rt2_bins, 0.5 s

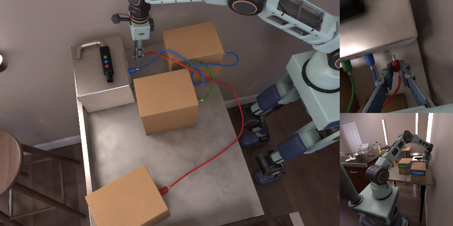R 623 -320 921, 17 5 -98, -2 -100 -6, 19. Base. Camera 638 401 1853, -7 -42 -90, -97 25 -4

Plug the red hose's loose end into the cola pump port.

0 135 122 130 127 127 129 255 128 128 128
